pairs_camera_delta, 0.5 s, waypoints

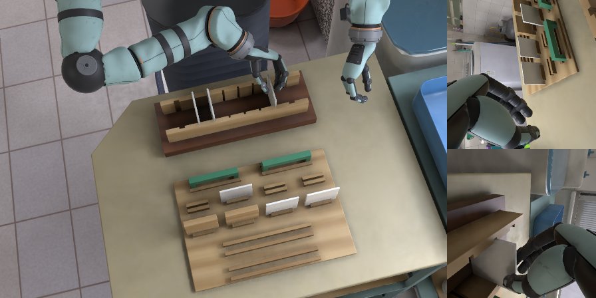R 109 -142 1286, 22 88 42, 93 -32 17, 12, tips 13 27 105, 18 52 105, 4 52 105. L 298 -121 1194, 47 62 63, 60 -74 28, 12, tips 13 -27 105, 17 -51 105, 4 -52 105. Base. Camera 1232, -5 -39 -92

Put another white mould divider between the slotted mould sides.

R: position x=-16 y=+16 z=-40 rotation rx=+0.3 ry=+6.4 rz=+13.4 thumb thumb_x=+0 thumb_y=+0 thumb_z=+0 index index_x=+0 index_y=+0 index_z=+0 middle middle_x=+0 middle_y=+0 middle_z=+0 | L: grip=+1 thumb thumb_x=+0 thumb_y=+0 thumb_z=+0 index index_x=+0 index_y=+0 index_z=+0 middle middle_x=+0 middle_y=+0 middle_z=+0 | base forward=+0 left=+0 turn_left=+0.0
